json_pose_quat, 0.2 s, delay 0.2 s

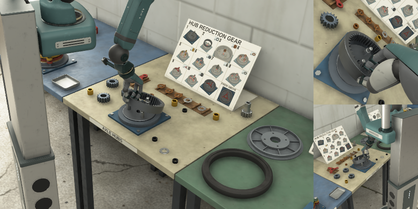R 319 80 111, -24 -6 -97, 94 23 -24, 8, tips 16 40 123, 21 59 126, 8 65 127. Base. Camera -263 -1368 1084, 37 76 -54, 91 -42 3
{"arm": {"position": [0.319, 0.080, 0.111], "rotation": [0.076, -0.613, -0.781, 0.096], "gripper": 0.008, "thumb": [0.016, 0.040, 0.123], "index": [0.021, 0.059, 0.126], "middle": [0.008, 0.065, 0.127]}, "base": [0.000, 0.000, 0.000]}

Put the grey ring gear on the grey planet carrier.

{"arm": {"position": [0.300, 0.075, 0.073], "rotation": [0.029, -0.617, -0.786, 0.036], "gripper": 0.000, "thumb": [0.025, 0.086, 0.087], "index": [0.018, 0.022, 0.103], "middle": [0.005, 0.043, 0.116]}}
